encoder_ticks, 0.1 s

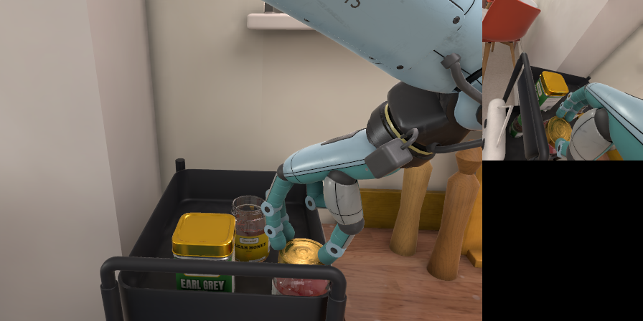R joints 105 24 31 61 36 85 -126, 192 -666 803, 6 0 -100, 98 18 6, 39, tips 10 37 145, 30 91 149, 7 97 149, -12 51 67, -26 49 61. Camera -78 -390 1069, 77 -51 -38, -55 -83 0
3242,2318,2396,2741,2459,3019,619,39,10,37,145,30,91,149,7,97,149,-12,51,67,-26,49,61

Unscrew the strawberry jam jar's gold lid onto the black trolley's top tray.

3235,2334,2405,2738,2415,3001,597,24,21,59,137,27,67,144,6,70,143,-12,51,67,-26,50,61
